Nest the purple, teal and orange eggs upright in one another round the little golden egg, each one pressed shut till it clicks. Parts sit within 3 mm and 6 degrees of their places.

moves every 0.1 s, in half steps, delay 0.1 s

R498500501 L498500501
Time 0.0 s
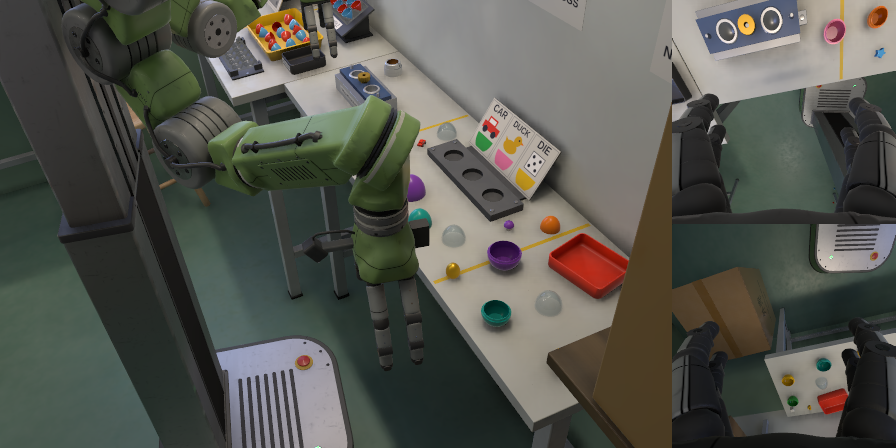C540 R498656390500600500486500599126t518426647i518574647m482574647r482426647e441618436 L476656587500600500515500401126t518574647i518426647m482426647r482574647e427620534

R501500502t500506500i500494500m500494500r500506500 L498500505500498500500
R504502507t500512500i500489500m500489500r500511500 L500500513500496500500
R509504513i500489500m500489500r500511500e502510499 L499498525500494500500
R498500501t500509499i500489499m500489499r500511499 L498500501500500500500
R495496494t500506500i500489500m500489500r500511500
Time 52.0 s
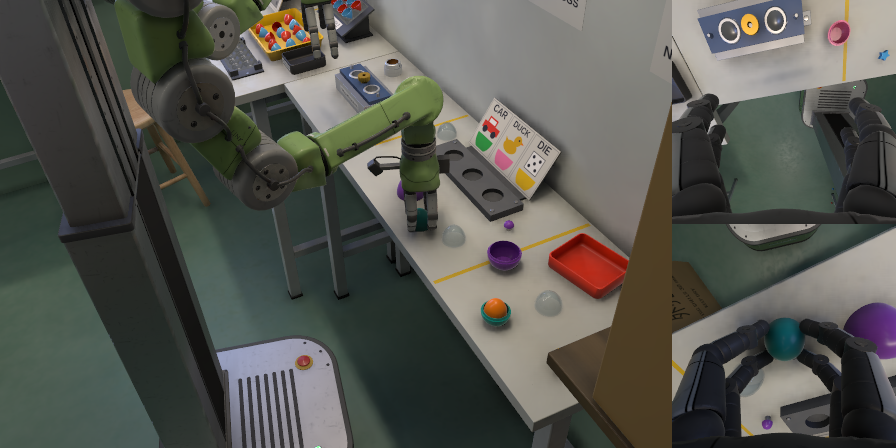C540 R519704489500600500502500600028t518479647i518523646m482521647r482480647e455637445 L476657588500600500516500401126t518574647i518426647m482426647r482574647e428622535

R497498499t500511496r500514495
R499490498
R499480498
R500466496t499511496i500485495r500514495
R502452490
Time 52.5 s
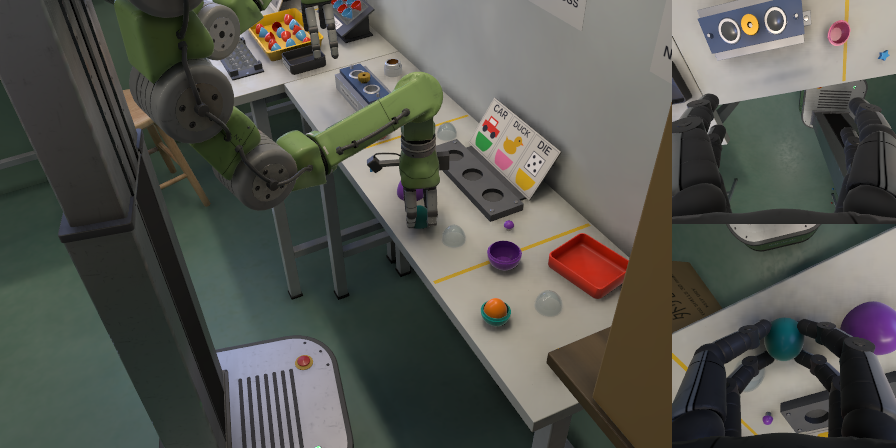C540 R518702489500600500502500600024t519480646i518521646m482518646r482481646e455637445 L476657588500600500516500401126t518574647i518426647m482426647r482574647e428622535

R508442471r500515495
R515442450t500513495i500483493m500483493r500517493
R525456425t500515494i500480492m500480492r500519492
R533474408
R536488397i500481493
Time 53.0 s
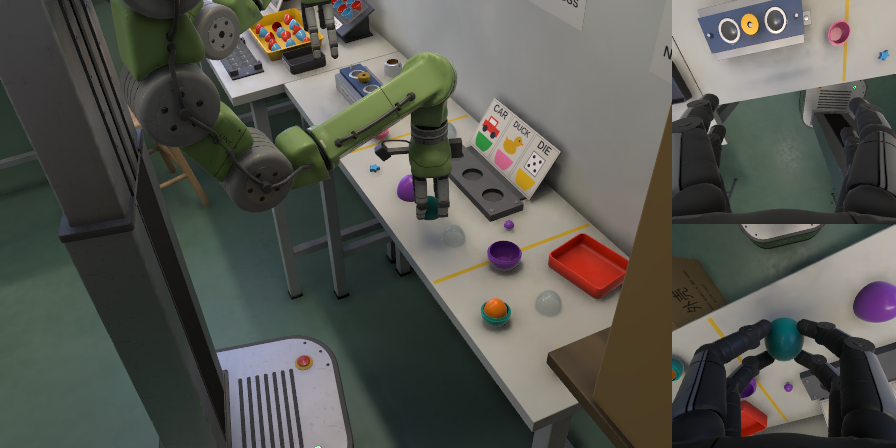C540 R523689477501600501502499600023t519481646i518520646m482518646r482482646e454635443 L476657588500600500516500401126t518574647i518426647m482426647r482574647e428622535

R538494396
R535498396
R535498396
R535498396
R535500400
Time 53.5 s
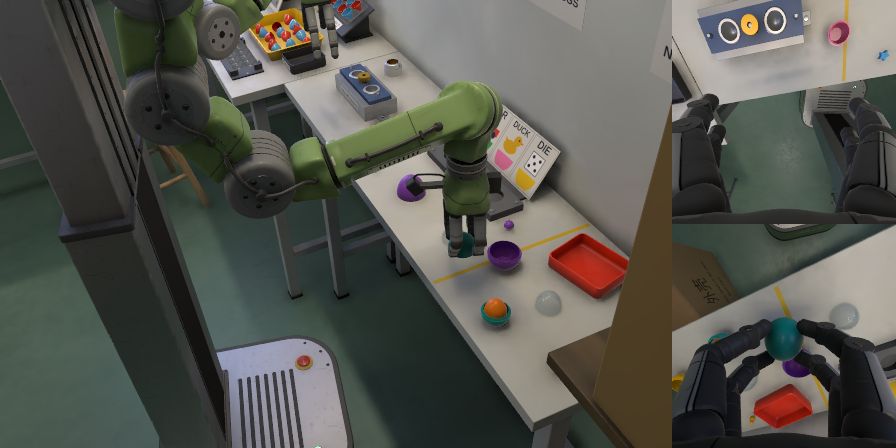C540 R533688450500600501502499600023t519481646i518520646m482517646r482482646e457634439 L476657588500600500516500401126t518574647i518426647m482426647r482574647e428622535

R532502411
R526502422
R519504439
R515504457
R507506474
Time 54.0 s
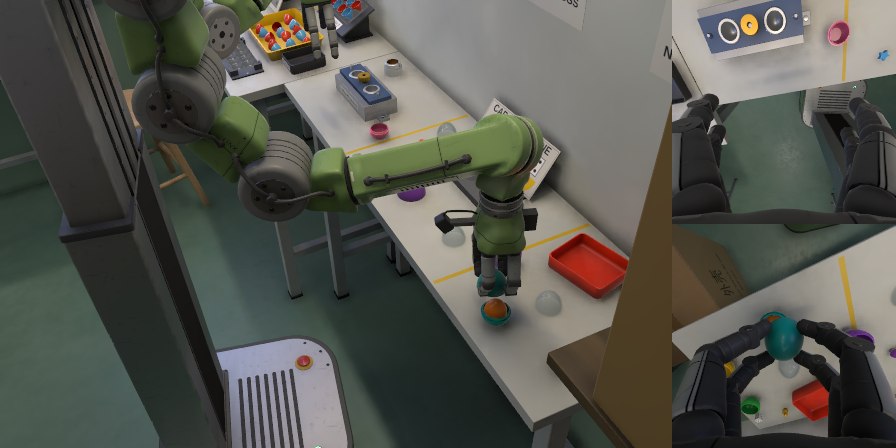C540 R541689430500600501502499600023t519481646i518520646m482517646r482482646e464633434 L476657588500600500516500401126t518574647i518426647m482426647r482574647e428622535

R503506487
hold
Ri501481493m501482493r501519492
hold
hold
R497512499
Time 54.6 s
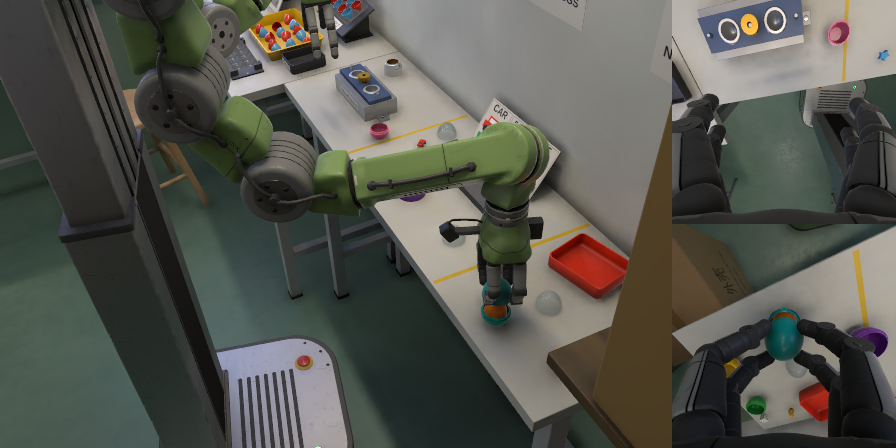C540 R542690427500600500502500600023t519481646i518520646m482517646r482482646e465633434 L476657588500600500516500401126t518574647i518426647m482426647r482574647e428622535

R498526501498498501500
R498532501
R498530501500500500500
R497524499
R497516499
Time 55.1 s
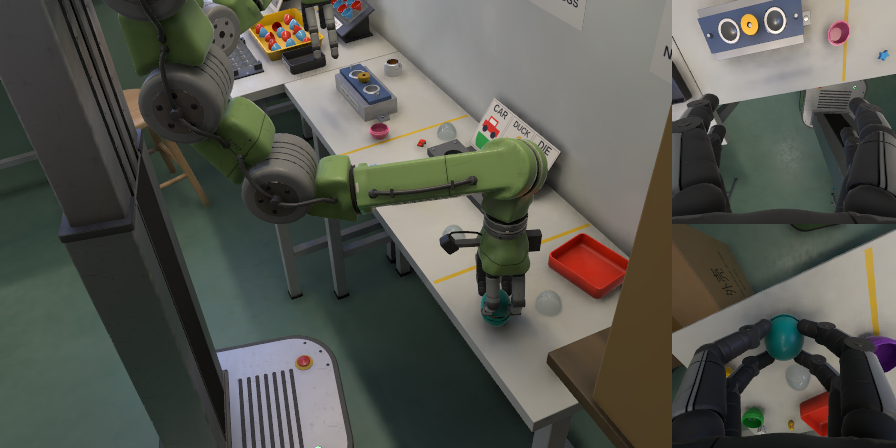C540 R542697427499600500501500600024t519481646i518521646m482518646r482482646e465634434 L476657588500600500516500401126t518574647i518426647m482426647r482574647e428622535

R497510499
R498506501
R498510501t498514495i501480493m501482493r501519492
R494518501i501480493m501482493r501519492
R491526500i501480493m501482493r501519492
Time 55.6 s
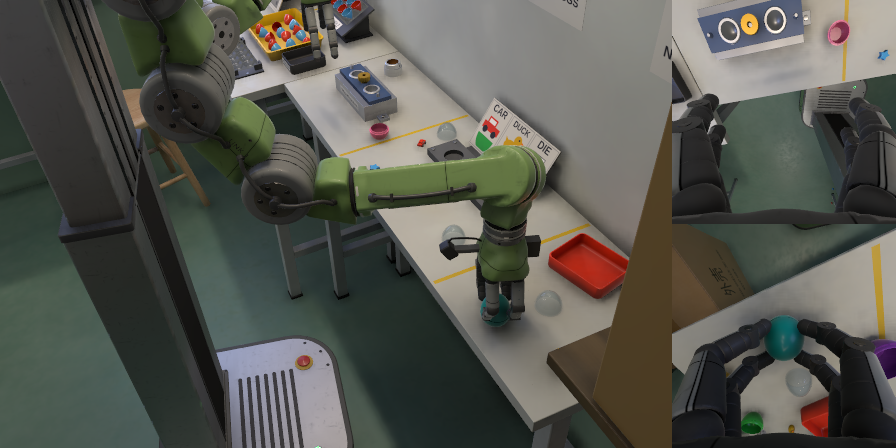C540 R542699427500600499502501600024t520481646i518521646m482518646r482482646e465634434 L476657588500600500516500401126t518574647i518426647m482426647r482574647e428622535

R489534501i501480493m501482493r501519492
R489536501m500480492
R487540502
hold
hold
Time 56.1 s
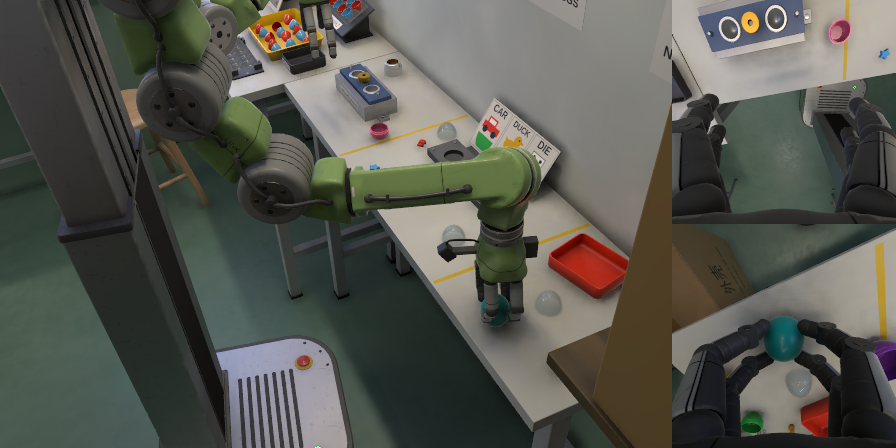C540 R542699427502600499502501600025t520480646i518521645m482518646r482481645e465634434 L475657588500600500516500401126t518574647i518426647m482426647r482574647e428622535

hold
R493516499
R497496499
R499488498
R499484498
R497486499
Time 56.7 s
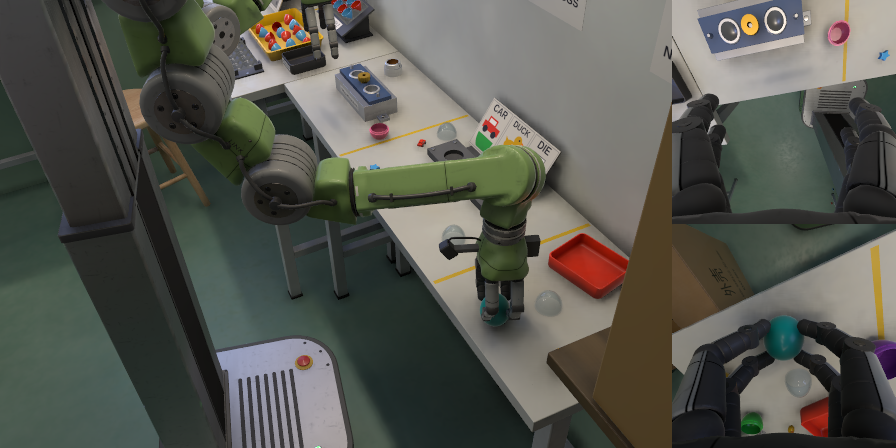C540 R542699427500600500501501600025t519480646i518521646m482518646r482482646e465634434 L476657588500600500516500401126t518574647i518426647m482426647r482574647e428622535

hold
hold
hold
hold
hold
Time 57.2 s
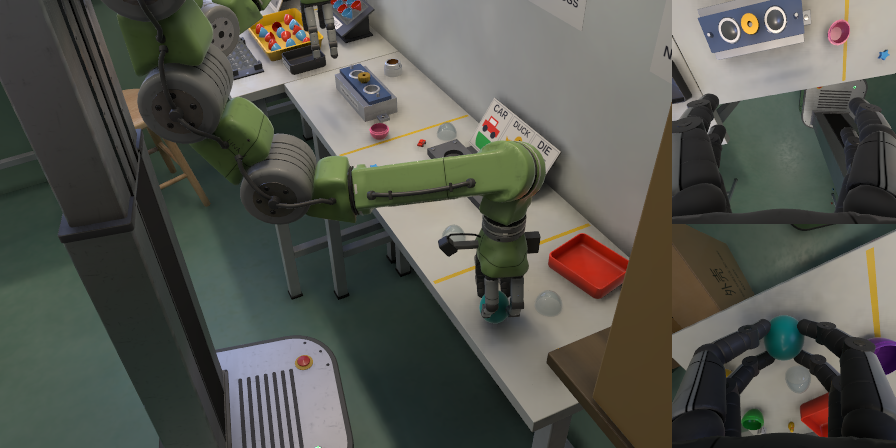C540 R542697427500600500501500600025t519480646i518521646m482518646r482482646e465634434 L476657588500600500516500401126t518574647i518426647m482426647r482574647e428622535

R500500500
R499500498
hold
hold
hold
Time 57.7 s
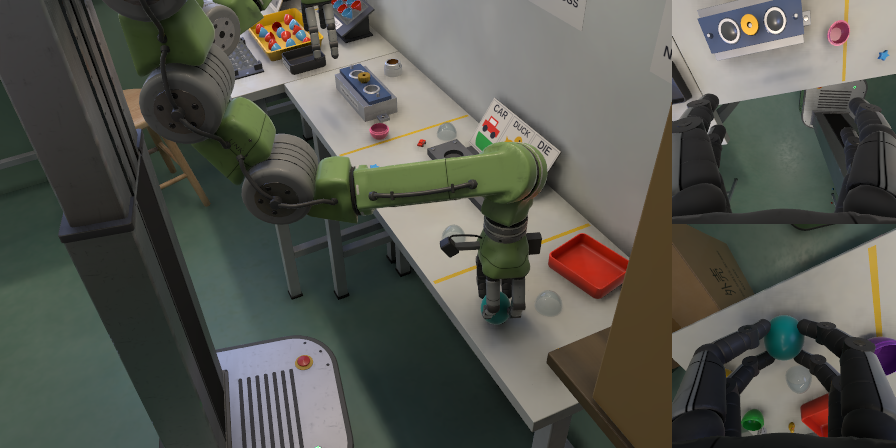C540 R542697427500600500501500600025t519480646i518521646m482518646r482482646e465634434 L476657588500600500516500401126t518574647i518426647m482426647r482574647e428622535

hold
hold
hold
hold
hold
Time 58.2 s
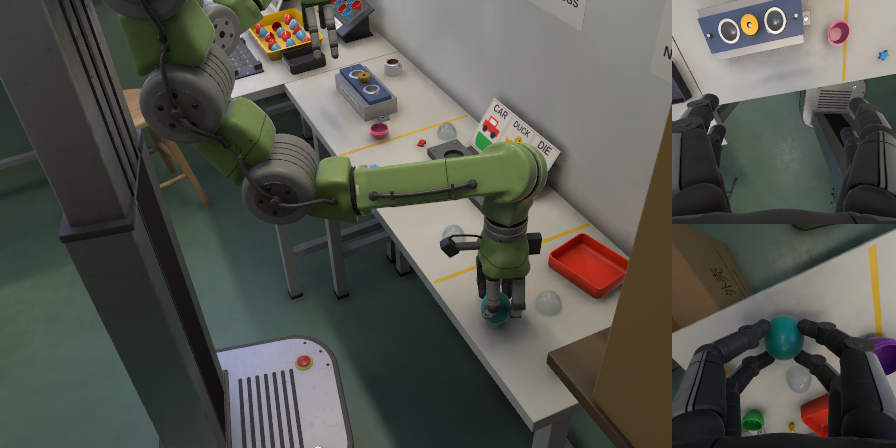C540 R542697427500600500501500600025t519480646i518521646m482518646r482482646e465634434 L476657588500600500516500401126t518574647i518426647m482426647r482574647e428622535

hold
R498490501
R498478501
R499464503
R502452508
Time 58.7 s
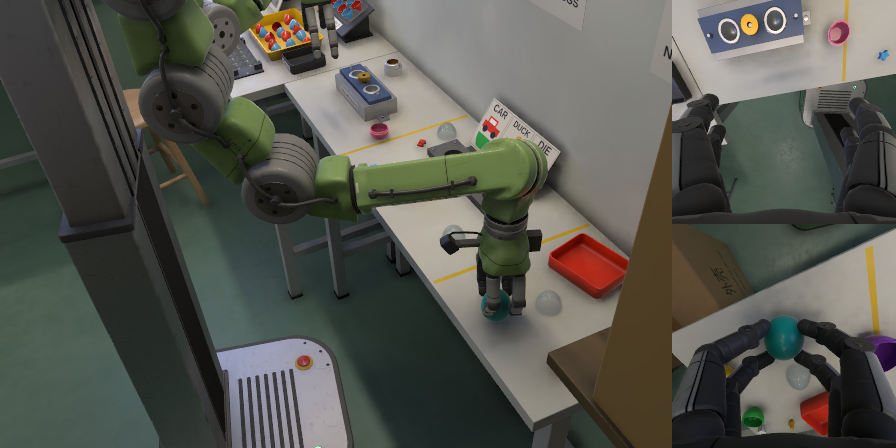C540 R542695427500600500501500600025t519480646i518521646m482518646r482482646e465634434 L476657588500600500516500401126t518574647i518426647m482426647r482574647e428622535

R508442525
R515442548
R525458577
R532480596
R529494595
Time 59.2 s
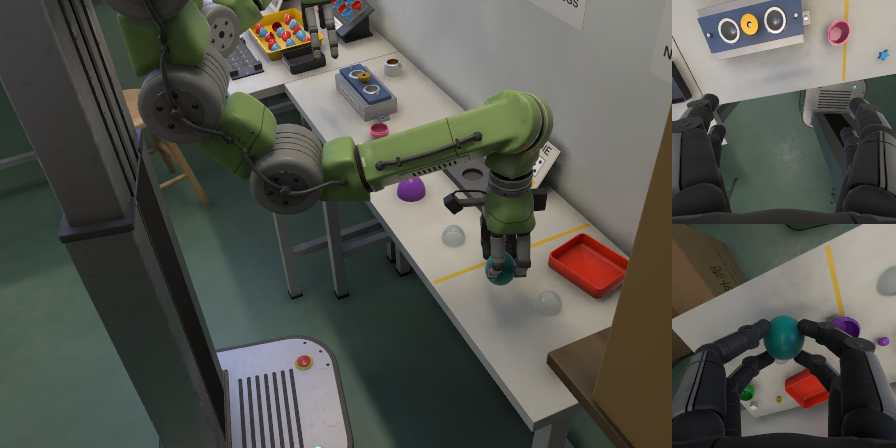C540 R545682437500600499502501600025t519480646i518521646m482518646r482482646e469631436 L476657588500600500516500401126t518574647i518426647m482426647r482574647e428622535

R524500580
R518504558
R512504543
R506506526
R504506512
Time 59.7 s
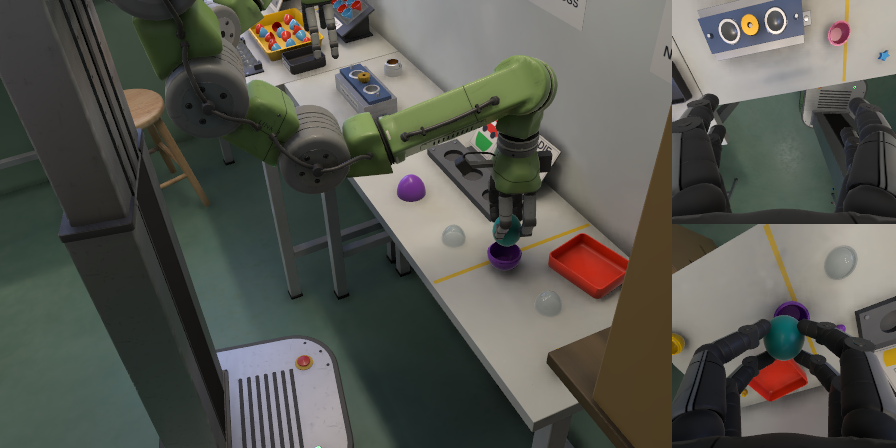C540 R551683457499600499502501600025t519480646i518521646m482518646r482482646e476628442 L476657588500600500516500401126t518574647i518426647m482426647r482574647e428622535

R499504503502500499500
hold
hold
hold
hold
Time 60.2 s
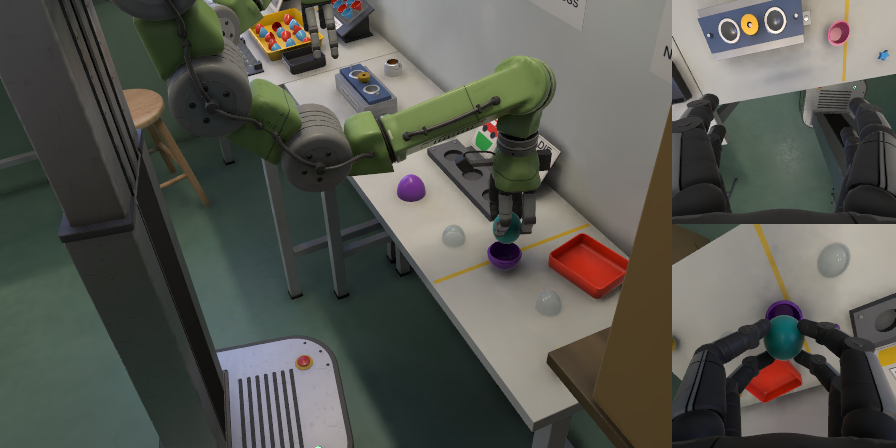C540 R552684458500600500502500600025t519480646i518521646m482518646r482482646e477628443 L476657588500600500516500401126t518574647i518426647m482426647r482574647e428622535

Rt499515495i500480492m500479491
hold
R497498499
hold
hold
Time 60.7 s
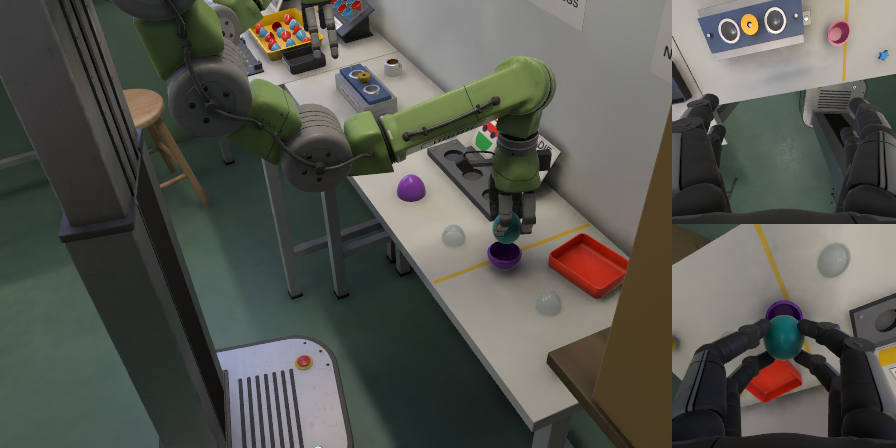C540 R552683458500600500502500600025t520480646i518521646m482518646r482482646e477628443 L476657588500600500516500401126t518574647i518426647m482426647r482574647e428622535

hold
hold
hold
hold
R497520499
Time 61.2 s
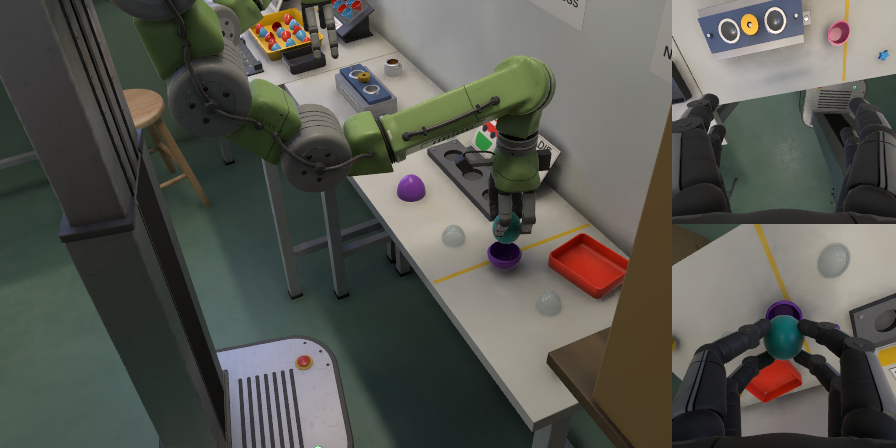C540 R552683458500600500501500600025t520480646i518521646m482518646r482482646e477629443 L476657588500600500516500401126t518574647i518426647m482426647r482574647e428622535

R497542499
R497550499
R499544498
R499536498
R497526499
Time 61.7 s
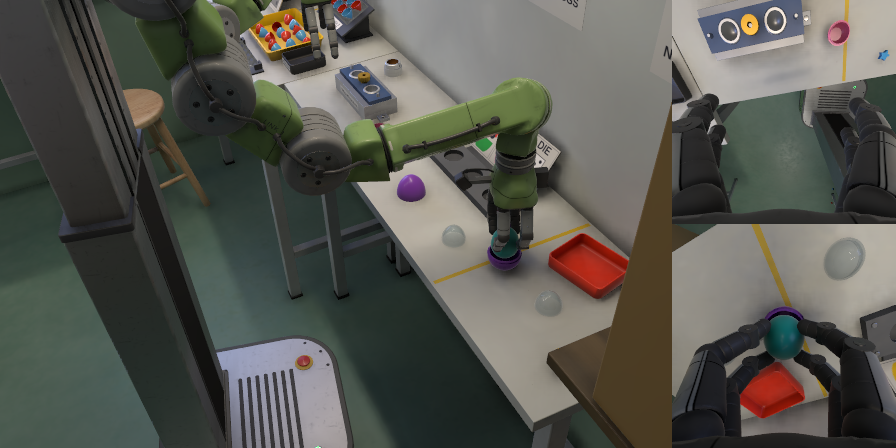C540 R552693458499600500501500600025t520480646i518521646m482518646r482482646e476630443 L476657588500600500516500401126t518574647i518426647m482426647r482574647e428622535

R497516499
R497508499
hold
hold
Rt499508497i500490497m500489496r500510497
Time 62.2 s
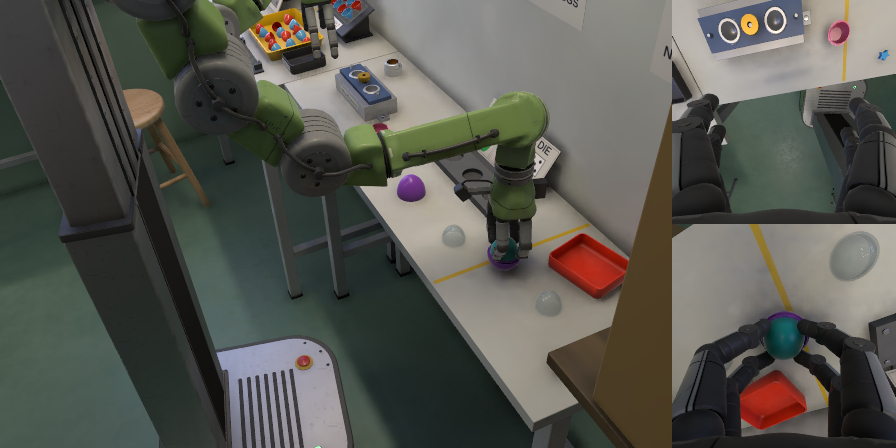C540 R552697458500600500501500600025t520480647i518521646m482518646r482482646e476630443 L476657588500600500516500401126t518574647i518426647m482426647r482574647e428622535

Rt499500500i500499500m500499500r500501500
Rt500499500i500501500m500501500r500499500
Rt500499500i500502500m500502500r500498500
Rt500498500i500502500m500502500r500498500
Rt500498500i500503500m500503500r500497500
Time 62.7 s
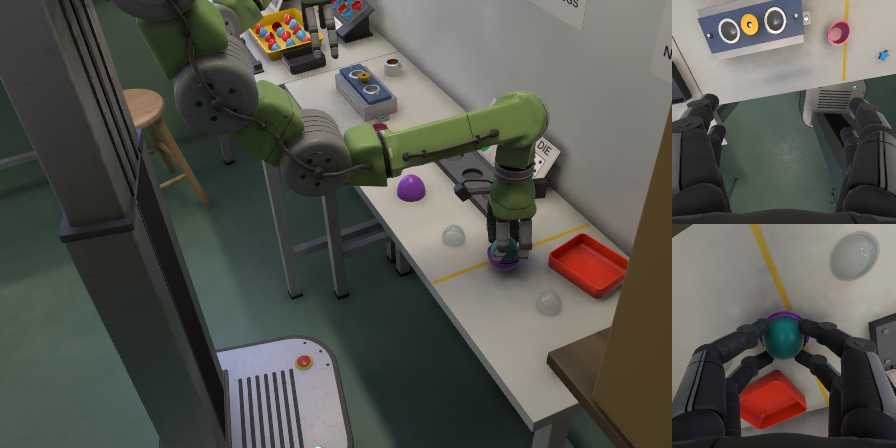C540 R552697458500600500501500600028t520478647i518523646m482519646r482480646e476630443 L476657588500600500516500401126t518574647i518426647m482426647r482574647e428622535

Rt500497500i500504500m500504500r500496500
Ri500503500m500504500
Ri500501500m500504500
Ri500498500
R500496500i500497500
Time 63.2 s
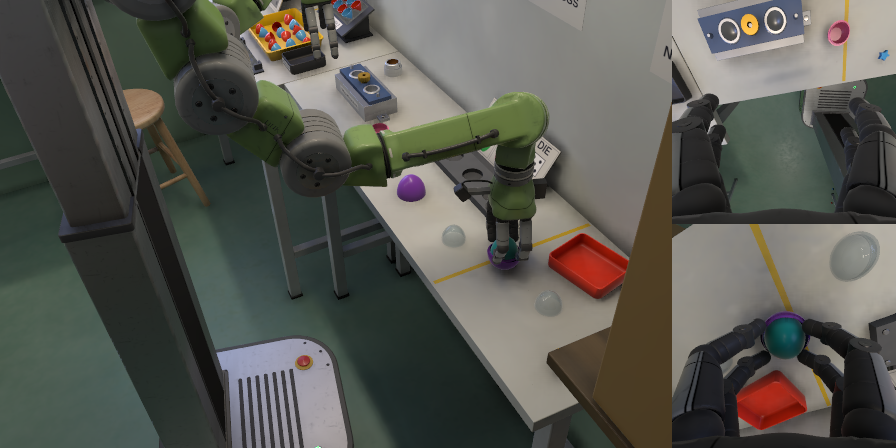C540 R552697458500600500501500600035t520475647i518526646m482523646r482477646e476630443 L476657588500600500516500401126t518574647i518426647m482426647r482574647e428622535

R498488501r500501500
R498474501i500499500m500502501r500501500
R496458502t499500499i500501500r500499500
R486454516t499500500r500498501
R471462541t499500500i500501501
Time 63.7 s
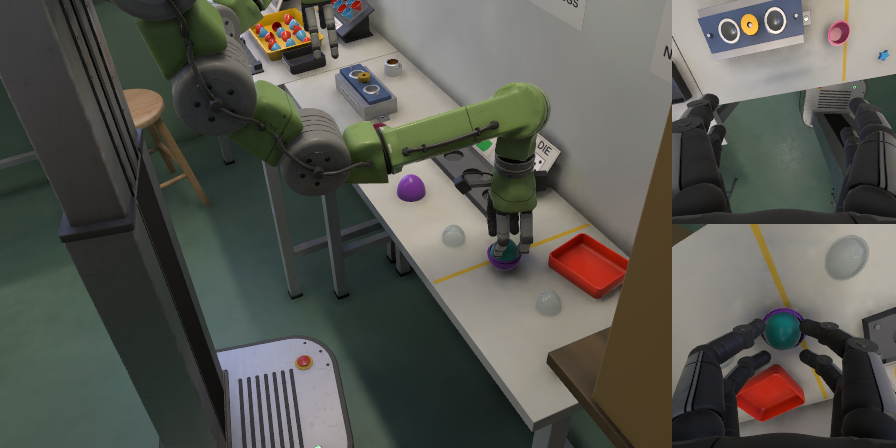C540 R552692459500600500502500600033t520475647i518524646m482525647r482477646e476630443 L476657588500600500516500401126t518574647i518426647m482426647r482574647e428622535

R458476563i500501501
R448490579
R445498587
R444500590
R443500588
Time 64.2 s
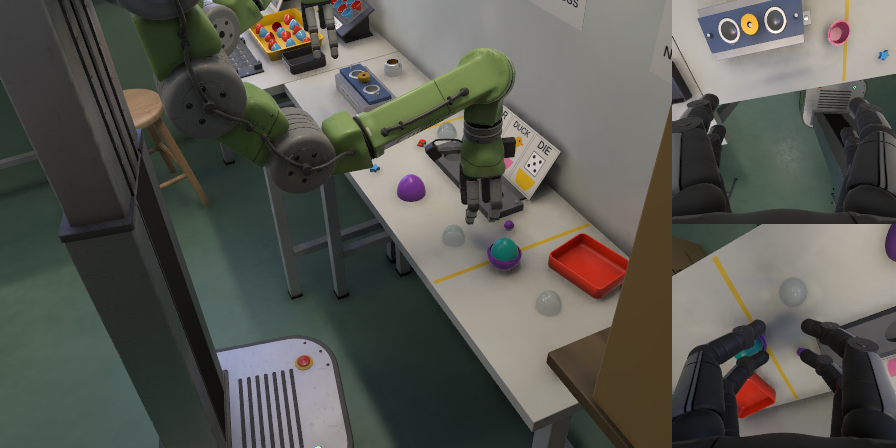C540 R541687475500600500501500600035t519474647i518525647m482526647r482475647e469631447 L476657588500600500516500401126t518574647i518426647m482426647r482574647e428622535

R443500588
R442502586
R442502586
R445504583
R453506572
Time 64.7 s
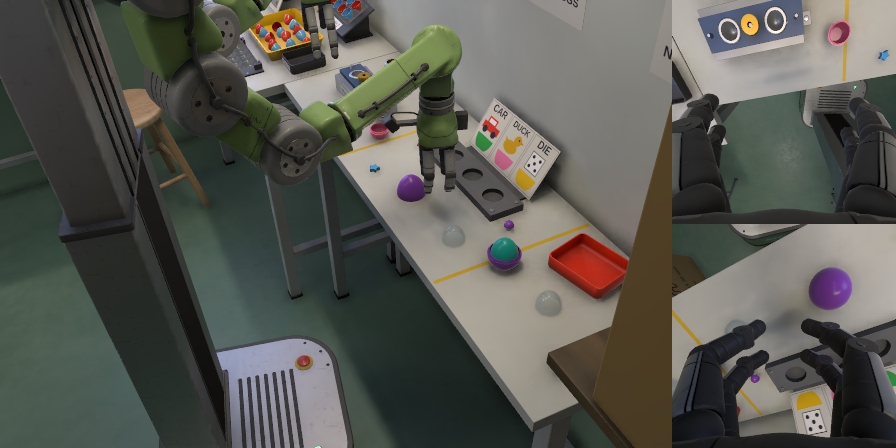C540 R526687499500600499502501600035t519475647i518525647m482526647r482475647e464632453 L476657588500600500516500401126t518574647i518426647m482426647r482574647e428622535

R465510555
R474514537
R485514523
R491514509
R496510502
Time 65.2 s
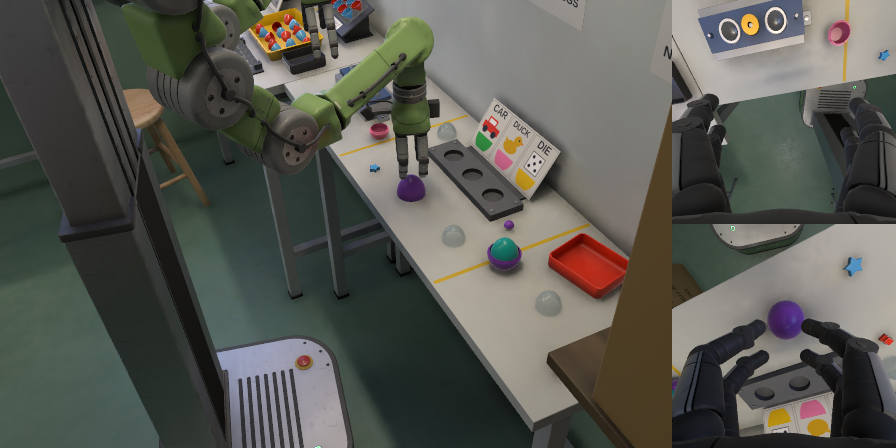C540 R517691513500600499502501600035t519475647i518525647m482526647r482475647e463632458 L476657588500600500516500401126t518574647i518426647m482426647r482574647e428622535

hold
hold
hold
R498516496t500495500i500505500m500505500r500495500
R498534496t500491500i500509500m500508500r500491500
